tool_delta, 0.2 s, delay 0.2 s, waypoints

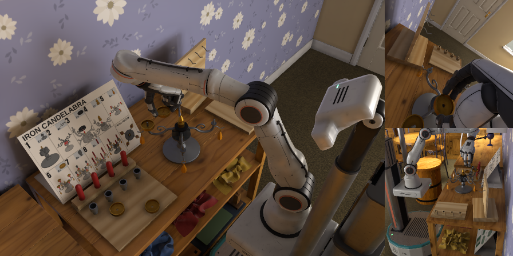R -97 913 978, 0 100 -3, 81 2 58, 46, tips 22 32 177, 34 100 178, 9 99 178, -14 61 80, -31 59 72. Base. Camera 1154, 1 72 69, 100 -1 0

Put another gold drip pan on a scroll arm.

R561596483499500486486t500510498i500496499m500495499r500500500l501500500 B500500500
